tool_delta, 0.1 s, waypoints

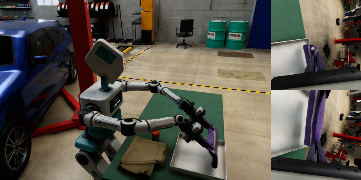R 424 848 968, 74 62 -26, 58 -79 -21, 8. L 493 848 1156, 74 62 -26, 58 -78 -21, 8. Base. Camera 1022, -1 42 91, 100 3 0

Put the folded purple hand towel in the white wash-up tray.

R500501525500500500493 L501502525496500499493 B500500501
